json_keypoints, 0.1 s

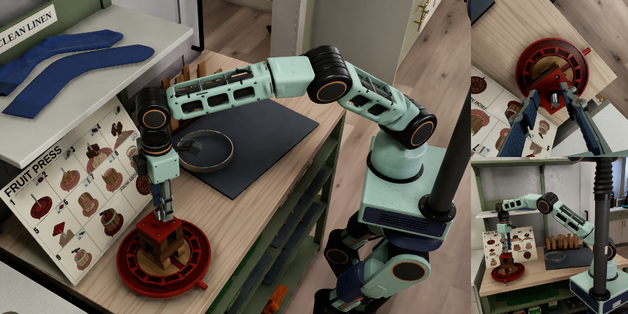R 547 369 202, 3 2 -100, -70 71 0, 41. Base. Camera 155 1094 1108, 21 -70 -68, -96 -28 0
{"arm": {"points": [543.6, 366.5, 321.7, 568.2, 347.5, 201.8, 525.0, 391.1, 201.8]}, "base": [0.0, 0.0, 0.000]}

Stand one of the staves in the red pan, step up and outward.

{"arm": {"points": [530.0, 312.9, 319.0, 561.8, 302.6, 199.7, 516.8, 344.2, 199.9]}, "base": [-0.1, 0.2, 0.000]}
